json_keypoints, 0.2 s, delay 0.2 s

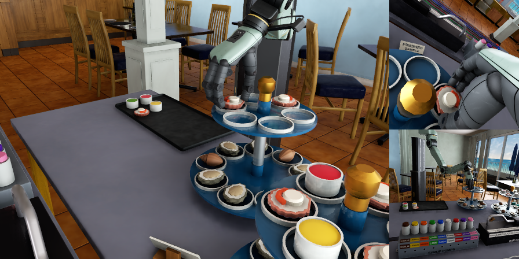R 688 -326 247, 0 0 -100, 40 -92 0, 56, tips 20 17 149, 31 92 150, 9 91 150, -13 52 67. Base. Camera 1436 -491 517, -90 9 -43, 10 100 1
{"arm": {"points": [687.9, -326.1, 367.4, 673.0, -291.4, 247.5, 703.0, -360.7, 247.4], "thumb": [19.9, 17.2, 148.8], "index": [30.9, 92.4, 149.9], "middle": [8.6, 91.2, 149.9], "ring": [-13.4, 52.0, 67.4]}, "base": [0.0, 0.0, 0.000]}

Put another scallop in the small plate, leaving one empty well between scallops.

{"arm": {"points": [686.9, -327.2, 380.7, 669.3, -285.9, 260.7, 704.8, -368.1, 260.6], "thumb": [20.3, 10.2, 148.8], "index": [30.9, 101.4, 149.9], "middle": [8.7, 101.2, 149.9], "ring": [-13.4, 50.0, 72.4]}}
